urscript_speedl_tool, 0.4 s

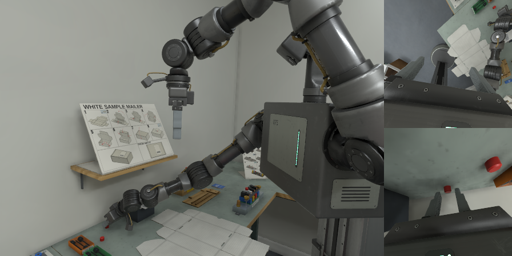R -373 579 987, -62 70 35, -48 0 -88, 34. L -41 87 630, 0 100 0, -8 0 100, 110. Camera 605, 0 12 99, 100 -3 0

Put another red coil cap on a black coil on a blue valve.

speedl(in_tool([0.000, 0.001, 0.023, 0.02, 0.00, 0.02]), a=5) # right
rq_move(235) # right
speedl(in_tool([0.000, 0.000, 0.000, 0.00, 0.00, 0.00]), a=5) # left
rq_move(0) # left
